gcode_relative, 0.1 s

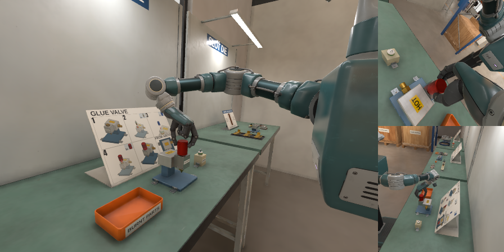R 497 -105 160, 0 0 -100, -92 -40 0, 38, tips 15 20 125, 24 73 125, 7 74 126, -10 43 56, -22 42 51. Base. Camera 157 412 339, 51 -84 -18, -85 -53 5

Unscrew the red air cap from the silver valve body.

G91 G1 X0.0 Y0.0 Z0.0 A0.0 B0.0 C0.0 S47.2
M100 (ring) 0.0 -0.6 2.1
M100 (little) 0.0 -0.1 1.1
